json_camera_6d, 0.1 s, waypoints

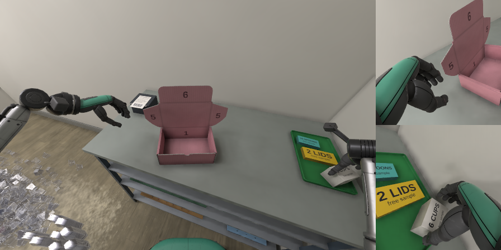R 571 158 500, 12 69 71, 96 -26 9, 88, tips 15 -5 125, 21 98 125, 4 98 126, -13 98 122, -27 97 106. L -244 -21 510, 42 62 66, -48 77 -42, 28, tips 15 -25 125, 21 -68 125, 4 -69 126, -12 -69 122, -27 -71 109. Base. Head 0 40. Camera 533, 0 -71 -70
{"right": {"position": [0.571, 0.158, 0.500], "rotation": [-0.251, -0.673, 0.696, 0.961, -0.261, 0.094], "gripper": 0.088, "thumb": [0.015, -0.005, 0.125], "index": [0.021, 0.098, 0.125], "middle": [0.004, 0.098, 0.126], "ring": [-0.013, 0.098, 0.122], "little": [-0.027, 0.097, 0.106]}, "left": {"position": [-0.244, -0.021, 0.510], "rotation": [0.771, 0.138, -0.621, -0.476, 0.774, -0.418], "gripper": 0.028, "thumb": [0.015, -0.025, 0.125], "index": [0.021, -0.068, 0.125], "middle": [0.004, -0.069, 0.126], "ring": [-0.012, -0.069, 0.122], "little": [-0.027, -0.071, 0.109]}, "base": [0.000, 0.000, 0.000], "head": [0.006, 0.704]}

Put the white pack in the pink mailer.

{"right": {"position": [0.571, 0.174, 0.516], "rotation": [-0.259, -0.674, 0.692, 0.959, -0.267, 0.098], "gripper": 0.088, "thumb": [0.015, -0.005, 0.125], "index": [0.021, 0.098, 0.126], "middle": [0.004, 0.098, 0.126], "ring": [-0.013, 0.099, 0.122], "little": [-0.028, 0.099, 0.105]}, "left": {"position": [-0.243, -0.021, 0.510], "rotation": [0.771, 0.138, -0.621, -0.476, 0.774, -0.418], "gripper": 0.028, "thumb": [0.015, -0.025, 0.125], "index": [0.021, -0.068, 0.125], "middle": [0.004, -0.068, 0.125], "ring": [-0.012, -0.069, 0.122], "little": [-0.027, -0.070, 0.109]}, "base": [0.000, 0.000, 0.000], "head": [0.009, 0.704]}
